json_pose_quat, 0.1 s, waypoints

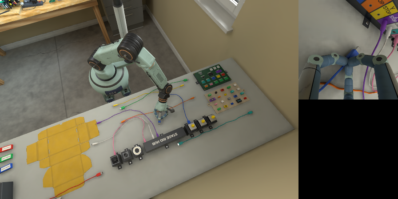R 446 244 14, 48 -34 -80, -17 -94 30, 2, tips 0 -10 132, 7 4 130, -7 6 132. Base. Camera 742 89 1019, -42 13 -90, 38 92 -4
{"arm": {"position": [0.446, 0.244, 0.014], "rotation": [0.170, 0.949, -0.041, 0.262], "gripper": 0.002, "thumb": [0.000, -0.010, 0.132], "index": [0.007, 0.004, 0.130], "middle": [-0.007, 0.006, 0.132]}, "base": [0.000, 0.000, 0.000]}

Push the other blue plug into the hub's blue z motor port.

{"arm": {"position": [0.465, 0.254, 0.042], "rotation": [0.145, 0.951, 0.019, 0.272], "gripper": 0.001, "thumb": [0.000, -0.004, 0.129], "index": [0.002, 0.001, 0.127], "middle": [0.000, 0.000, 0.126]}}
